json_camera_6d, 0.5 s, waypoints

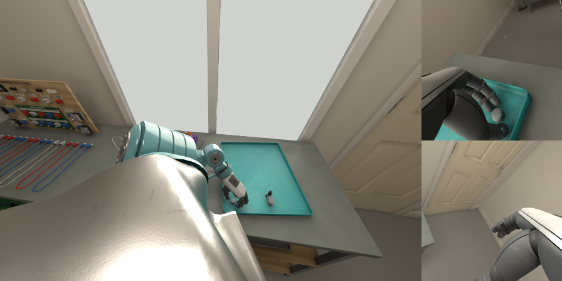R 408 95 1, 0 75 66, 95 -21 24, 96, tips 15 -12 123, 21 106 124, 4 106 125. L 90 242 569, 0 75 66, -85 -35 39, 29, tips 15 -24 124, 24 -68 125, 7 -69 125. Base. Head 71 42. Camera 578, 0 -75 -66
{"right": {"position": [0.408, 0.095, 0.001], "rotation": [-0.322, -0.629, 0.708, 0.947, -0.213, 0.241], "gripper": 0.096, "thumb": [0.015, -0.012, 0.123], "index": [0.021, 0.106, 0.124], "middle": [0.004, 0.106, 0.125]}, "left": {"position": [0.090, 0.242, 0.569], "rotation": [-0.526, 0.565, -0.636, -0.851, -0.349, 0.394], "gripper": 0.029, "thumb": [0.015, -0.024, 0.124], "index": [0.024, -0.068, 0.125], "middle": [0.007, -0.069, 0.125]}, "base": [0.000, 0.000, 0.000], "head": [1.243, 0.727]}

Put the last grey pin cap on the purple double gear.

{"right": {"position": [0.409, 0.095, 0.001], "rotation": [-0.322, -0.629, 0.708, 0.947, -0.213, 0.241], "gripper": 0.096, "thumb": [0.015, -0.012, 0.123], "index": [0.021, 0.106, 0.124], "middle": [0.004, 0.106, 0.125]}, "left": {"position": [0.090, 0.242, 0.570], "rotation": [-0.526, 0.565, -0.636, -0.851, -0.350, 0.393], "gripper": 0.000, "thumb": [0.015, -0.033, 0.124], "index": [0.023, -0.057, 0.125], "middle": [0.007, -0.057, 0.126]}, "base": [0.000, 0.000, 0.000], "head": [1.242, 0.727]}
